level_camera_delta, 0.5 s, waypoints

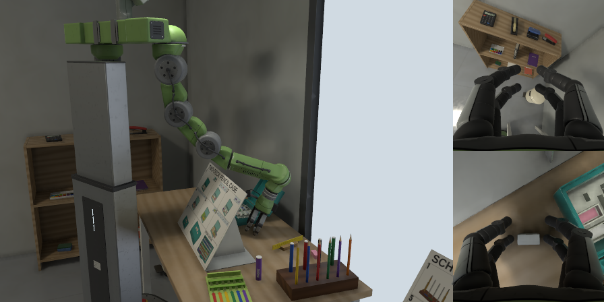R 108 703 1540, -42 91 6, 15 0 99, 54, tips 19 -35 146, 18 35 147, -18 35 146, -18 -35 147. L -664 167 2290, -22 67 71, 84 -25 49, 25, tips 18 21 147, 18 -20 147, -18 -20 147, -18 20 147. Base. Camera 1489, 0 24 97, 100 0 0

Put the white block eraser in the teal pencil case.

R501501500500500500492t500504500i500496500m500494500r500507500 L501500500500500500501t500500500i500500500m500500500r500500500 B500500500
